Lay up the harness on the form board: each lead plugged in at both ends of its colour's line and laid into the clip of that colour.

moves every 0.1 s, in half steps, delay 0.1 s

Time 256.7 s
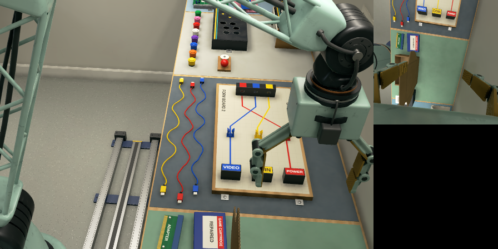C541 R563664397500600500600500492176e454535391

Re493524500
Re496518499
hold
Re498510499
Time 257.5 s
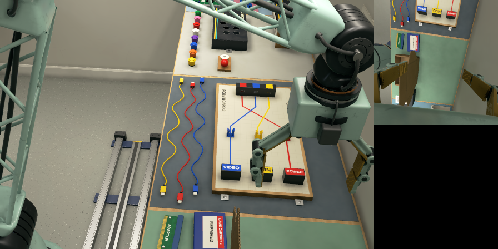C541 R563664397500600500600500492176e452542391

hold
hold
R492508529500500500491
R484518559500500500477
R478524585
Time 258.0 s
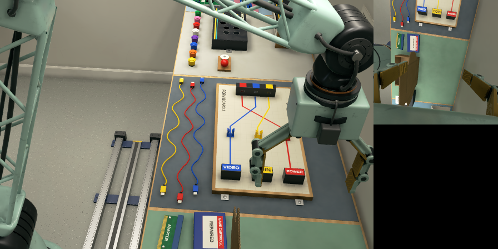C541 R563665399500600500600500492176e452542391

R474528594500500500464
R472530600
R472528600503500499476
R472530600
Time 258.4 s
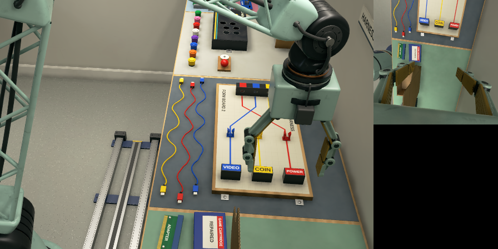C541 R558671419500600499600500492139e450542398

R472528600504500501481
R472530600
R471530602504500501482
R473530603
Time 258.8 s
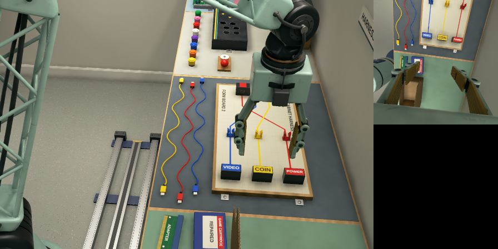C541 R551677441501600498600499492111e451542406

R474530601504498501482
R474530601
R472530600503500502481
R471530602
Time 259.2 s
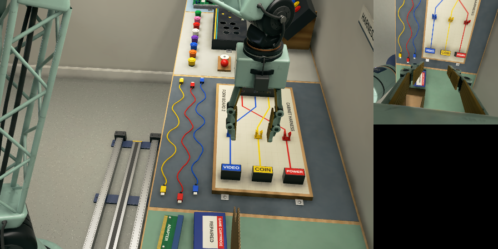C541 R545684463501600498600499492084e452544416

R473530603504500501481
R472530600
R474530601506500502481
R473530603
